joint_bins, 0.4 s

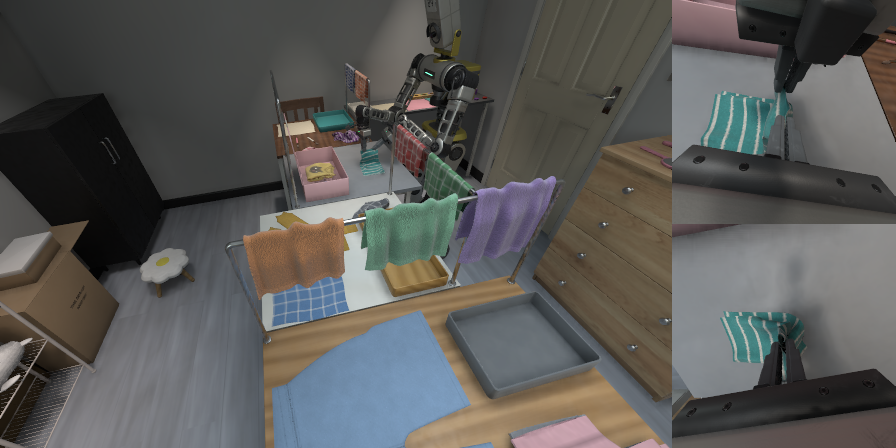R joints 31 -11 -26 80 9 -111 23, 452 -10 880, -2 7 -100, 13 -99 -7, 8. L joints 20 16 -71 114 -20 -83 65, 383 -10 880, 74 -11 -66, -14 -99 0, 2. Torso joints 485. Base. Camera 883 1452 1583, -12 -76 -64, -98 21 -6

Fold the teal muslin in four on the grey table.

140 131 105 108 149 141 149 13 126 147 129 136 133 138 134 6 128 128 128 128
